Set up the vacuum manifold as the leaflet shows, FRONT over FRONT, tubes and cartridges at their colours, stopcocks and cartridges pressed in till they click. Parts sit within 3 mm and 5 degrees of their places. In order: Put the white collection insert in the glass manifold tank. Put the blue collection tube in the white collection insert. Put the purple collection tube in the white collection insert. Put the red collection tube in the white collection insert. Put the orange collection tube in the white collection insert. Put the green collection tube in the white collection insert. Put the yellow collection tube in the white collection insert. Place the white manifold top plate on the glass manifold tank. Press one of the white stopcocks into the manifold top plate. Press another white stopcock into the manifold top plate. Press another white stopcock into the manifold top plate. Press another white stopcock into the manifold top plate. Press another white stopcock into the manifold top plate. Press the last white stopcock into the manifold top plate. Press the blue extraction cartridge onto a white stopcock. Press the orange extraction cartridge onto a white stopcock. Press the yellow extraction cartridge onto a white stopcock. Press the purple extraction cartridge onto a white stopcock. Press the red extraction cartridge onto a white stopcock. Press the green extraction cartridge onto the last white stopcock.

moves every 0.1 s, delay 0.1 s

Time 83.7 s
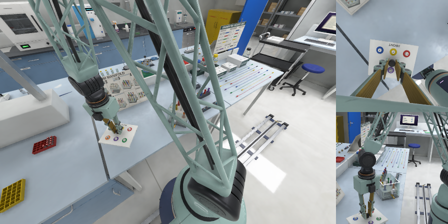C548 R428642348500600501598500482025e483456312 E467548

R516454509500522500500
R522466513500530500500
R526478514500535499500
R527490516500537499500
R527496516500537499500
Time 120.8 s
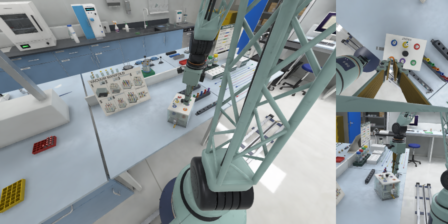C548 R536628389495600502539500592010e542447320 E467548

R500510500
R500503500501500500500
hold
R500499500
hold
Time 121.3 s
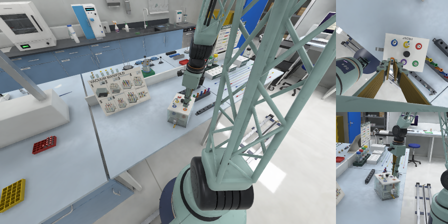C548 R536630389494600503540500592010e542447322 E467548

hold
hold
R499503500499500499500
R499506501
R499508501499500499500
R500508500
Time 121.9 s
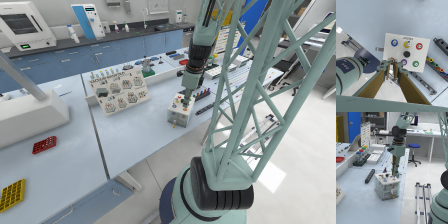C548 R536632389495600501540501592010e542448325 E467548

R500509500
R500509500
R500508500
R500510500
hold
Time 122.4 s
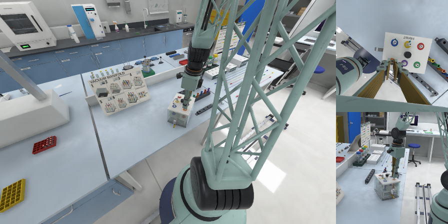C548 R536634389495600502539500592010e542449327 E467548

R500510500
hold
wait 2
R500505500
R500503500
R500500500
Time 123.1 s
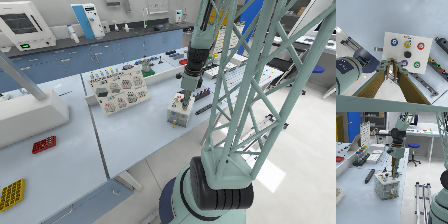C548 R536635389495600501540501592010e542449328 E467548

R500498500
hold
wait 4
R500500500
R500501500500500500511
R500502500
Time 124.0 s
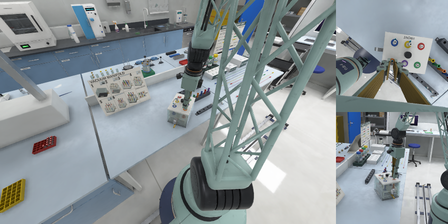C548 R536635389495600501540501592010e542449327 E467548

hold
hold
R500499500
R500493500
R500487500
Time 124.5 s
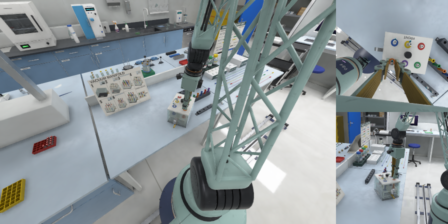C548 R536634389495600501540501592021e542449327 E467548

R502479501500497499500
R506476504500493499506
R513483509499487500500
R520494513499480500500
R527503519499472499500
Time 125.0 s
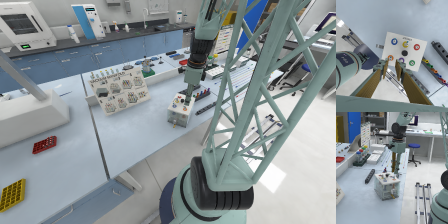C548 R541626392496600501523500597027e544447321 E467548

R531504520500467499500
R534505522500465499500
R535505522500464498500
R534505522501464498500
R534505523502465498500
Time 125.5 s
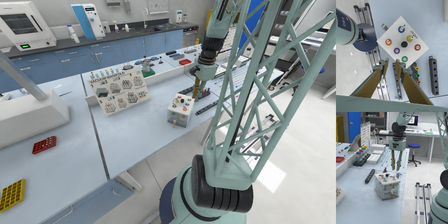C548 R557628403496600498462501592027e551451332 E467548

R534506523502465498500
R534506522501465498500
R534505522501464498500
R534505522502464498500
R534505522502465498500
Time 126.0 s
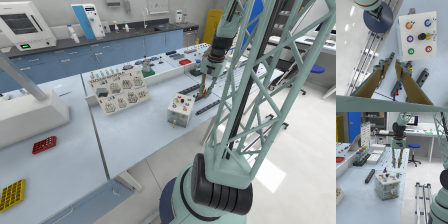C548 R574630414497600497414499552027e559456342 E467548

R534505523502465498500
R534505523502465498500
R534505522502465498500
R534506522502465498500
R534506523502465499500
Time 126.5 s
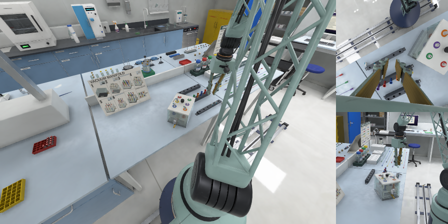C548 R591632426499600498400499491027e568462350 E467548

R532506521502466499500
R529508519502470499500
R522518514501477498500
R515530510501485498500
R507544505501492499500
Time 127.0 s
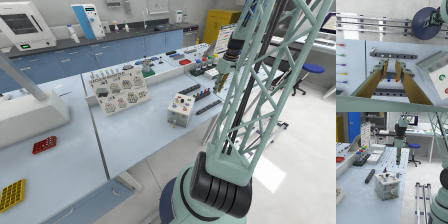C548 R604640434499600499415498447027e577469360 E467548

R503551502
R500552500
R499546499
R499533499
R500521500
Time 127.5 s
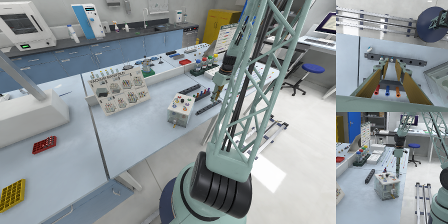C548 R605663435499600499417499445027e582481374 E467548

R500509500
R500503499
hold
hold
hold
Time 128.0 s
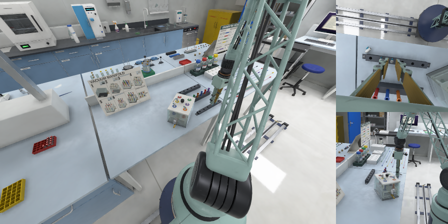C548 R605666435500600500417500445027e582482375 E467548

R500506500
R500512500
R500516500
R500514499500500500472
R500508499
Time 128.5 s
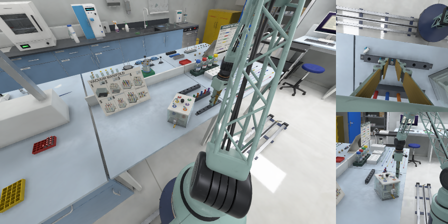C548 R605671434500600499417499445027e584485378 E467548

R500503500
hold
hold
hold
R500499500
R500493500
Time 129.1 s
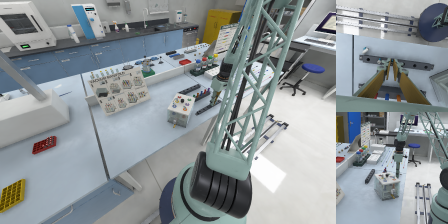C548 R605672434500600500417500445010e584486378 E467548

R500485500
R500470500
R500457500
R500447499
R498445500499502500500
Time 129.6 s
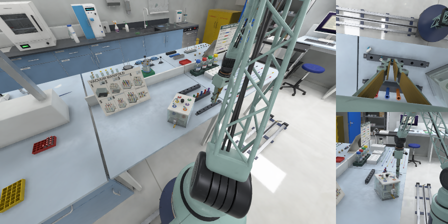C548 R605661434500600501417500445010e581479371 E467548

R491454499499508500500
R483466497498516500500
R474479496498525500500
R466487495498532500500
R462491494499535500500
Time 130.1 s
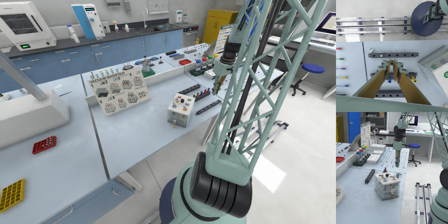C548 R597639433501600500405501470010e570466358 E467548

R461491494499536501500
R461489494499537502500
R461490494499538502500
R460490494499537502500
R460490494499537502500
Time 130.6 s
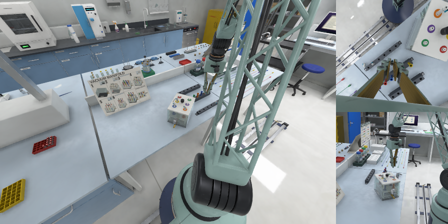C548 R577634430501600499406502535010e559462353 E467548

R461490493499537503500
R461491493499537503500
R461490494499537503500
R461489494499538503500
R461490494499538503500
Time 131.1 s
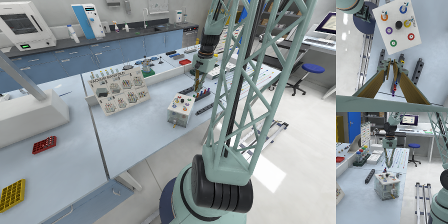C548 R557629427499600499448501585010e550458347 E467548

R461490494500537503500
R460490494500537503500
R461490494500537503500
R464491495500534503500
R468494495500530502500
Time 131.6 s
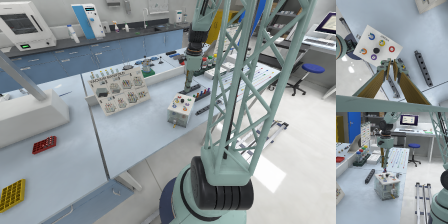C548 R537623424496600501512499599010e541454340 E467548

R477505496500522502500
R486516498500514502500
R494521500
R498518500
R500510500500500501500
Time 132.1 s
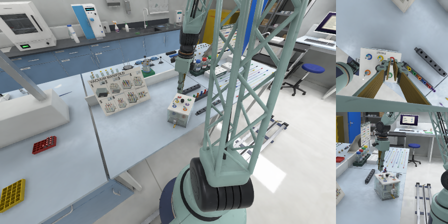C548 R528629422495600502539500592010e538456343 E467548

hold
hold
hold
hold
R499503500499500499500
R499506500
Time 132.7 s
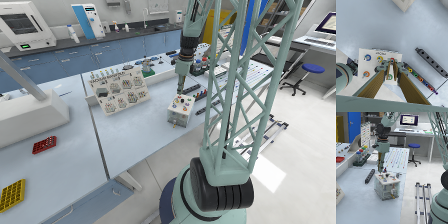C548 R528630422495600502539500592010e538456344 E467548

R499508500499500499500
R500508500
R500508500
R500510500
R500509500
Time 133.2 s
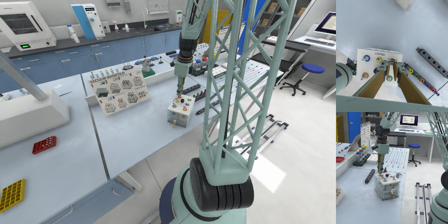C548 R528634422496600501539501592010e538458348 E467548

R500510500
hold
R500510500
hold
hold
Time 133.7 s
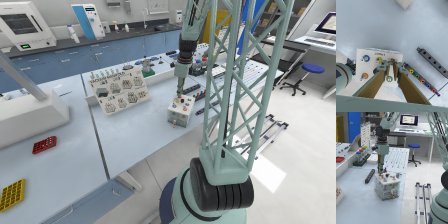C548 R528635422496600501539501592010e537458348 E467548

hold
R500506500
R500504500
R500501500
R500499500
R500498500
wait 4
R500500500
R500502500500500500511
hold
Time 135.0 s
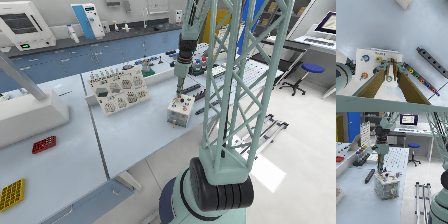C548 R528635422496600501539500592010e538458347 E467548

hold
hold
R500499500
R500493500
R501486500
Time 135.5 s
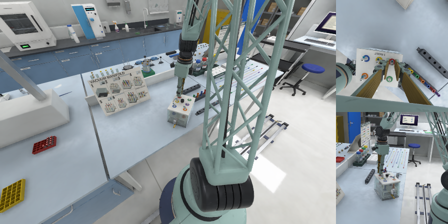C548 R528634422496600501539501592021e538458347 E467548

R504478500500497500500
R508475501500493500506
R518483504499485499500
R528495507499477499500
R536505509499470499500
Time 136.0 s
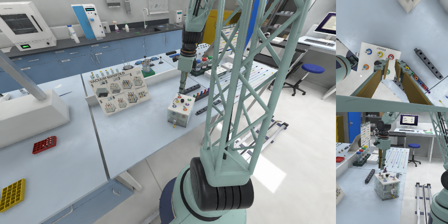C548 R535625424496600501520500598027e541455342 E467548

R540507508500466499500
R543506509500464499500
R544507510500463498500
R545507510501463498500
R544506510501463498500
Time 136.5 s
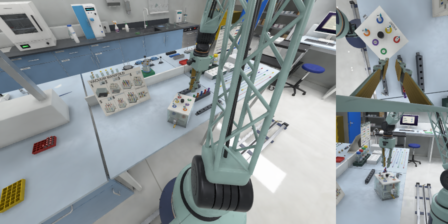C548 R557628428496600498458500591027e551459348 E467548

R545507510501463498500
R545508510501463498500
R545507510501463498500
R544506510501463498500
R544507511502463498500
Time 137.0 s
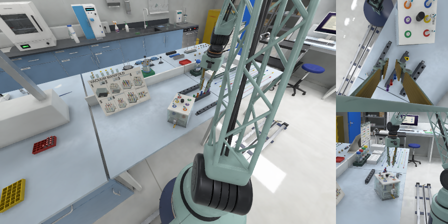C548 R579632433498600498411499545027e563463354 E467548

R545507509502462498500
R545507509502462498500
R544507510501463498500
R544506510501464498500
R543508510502464498500
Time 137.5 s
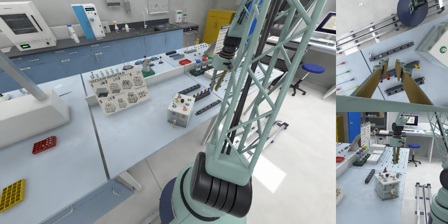C548 R602635438499600499402498479027e575468360 E467548

R538513509502469498500
R530520506501476498500
R517535505501485498500
R508548502501493499500
R502554500
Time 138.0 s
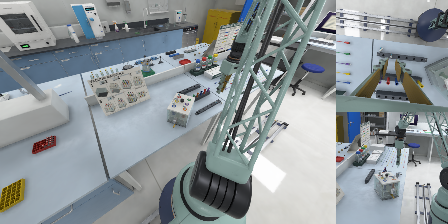C548 R615648441499600499417499445027e584477368 E467548

R500551500
R499538500
R499525500
R499512499
hold
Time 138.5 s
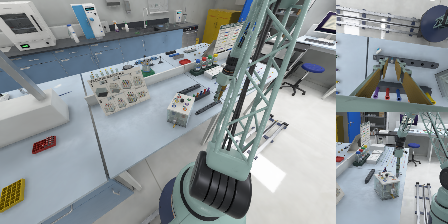C548 R615666441499600500417499445027e588486377 E467548

hold
hold
hold
R500506500
R500512500
R500516500
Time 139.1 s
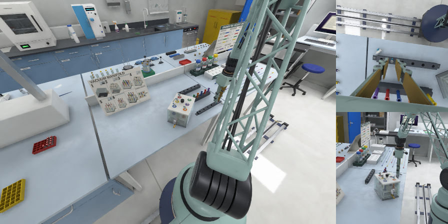C548 R615667441500600500417500445027e589487378 E467548

R500514500500500499472
R500508501
R499503501500500500500
R500500500
hold
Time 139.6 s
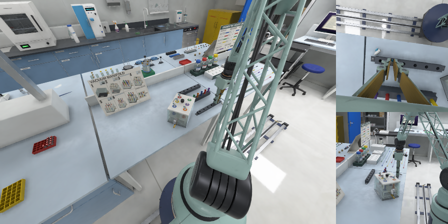C548 R615672441500600500417500445011e589489381 E467548

hold
R500499499
R500493500
R499485499500501500500
R496473497500504500500
